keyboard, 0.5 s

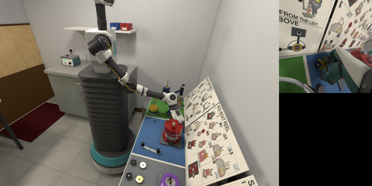R 295 702 713, -5 100 -2, 49 0 -87, 11, tips 17 28 106, 18 64 108, 6 43 71, -10 40 63, -21 39 57. Base. Camera 712, 1 51 86, 100 -2 0

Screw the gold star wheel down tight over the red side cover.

> a8 r89 s12 q4 x11 thumb 0 1 0 index 1 -3 -1 middle 0 0 -4 ring 0 1 -3 little 0 0 -3
